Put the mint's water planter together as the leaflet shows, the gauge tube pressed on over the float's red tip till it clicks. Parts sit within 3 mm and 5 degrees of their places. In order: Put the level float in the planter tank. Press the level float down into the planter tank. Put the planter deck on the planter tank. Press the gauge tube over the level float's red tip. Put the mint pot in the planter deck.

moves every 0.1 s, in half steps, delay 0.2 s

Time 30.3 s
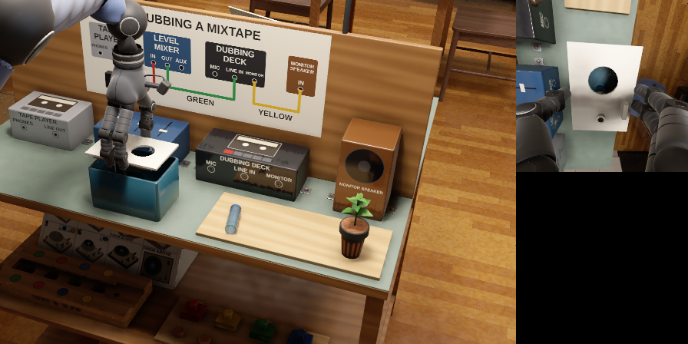C532 R443671550496600495471494404105t500436677i515564678m485564678e430566445

R496508500
R496510502
R506506504
R511502508
R506502508503500496500
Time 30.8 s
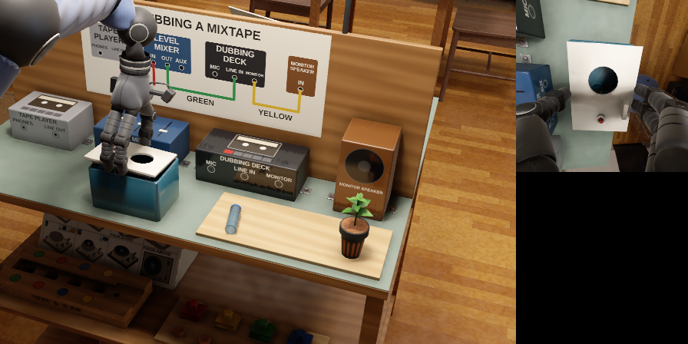C532 R443675550492599491472489405105t500436677i515564678m485564678e430569448

R499506503505500493500t500508501i500490501m500492501
R496506497508500489500
R494506496512500487500
R492506497
R493506499503500496500
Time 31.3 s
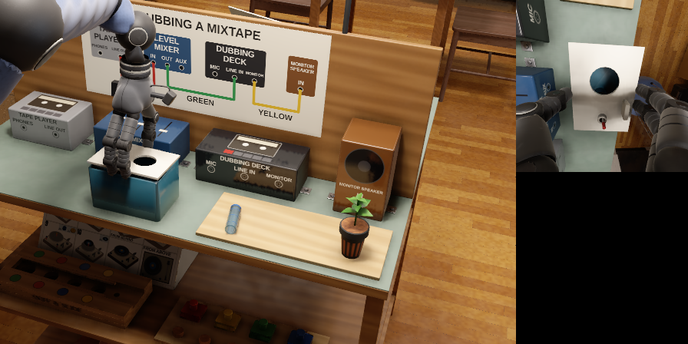C532 R444676551497600495471495404105t500438677i515565678m485566678e433569444

hold
hold
hold
Rt500506500i500493500m500494500
Rt500502500i500498500m500498500
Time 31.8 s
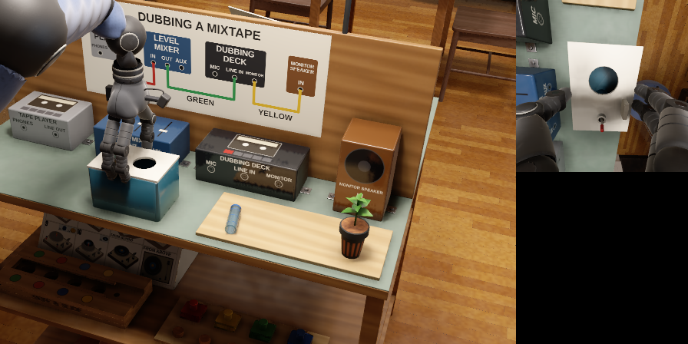C532 R444677550500600498471498404107t500436677i515565678m485565678e433569443

Rt500499500i500501500m500501500
Rt500498500i500502500m500502500
Rt500497500i500503500m500503500
Rt500496500i500504500m500504500
R497498499t500493500i500505500m500506500
Rm500503500
Ri500502500
hold
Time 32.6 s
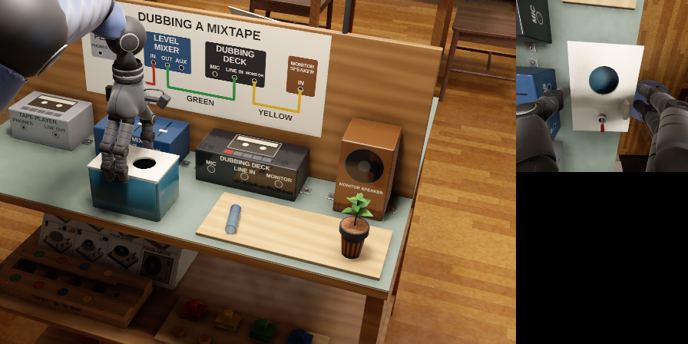C532 R444678550500600498471498404118t500430677i515570678m485571678e433569443

hold
hold
R496488502
R498478501502500499500
R501466497502496499500e489486492
R506460495502492499500t500505500i500496500m500497500e486480489
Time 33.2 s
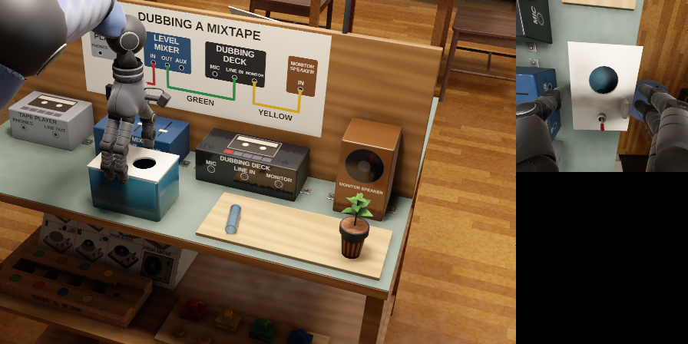C532 R444676551500600498471498404121t500428677i515571678m485571678e433568442

R514460493502486499500t500513500i500488500m500489500e487482488
R523470488502480499500i500488500
R532484484501472497500i500488500m500489500
R538496483501466497500i500488500m500489500
R540502482499464498500t500503500i500488500m500489500
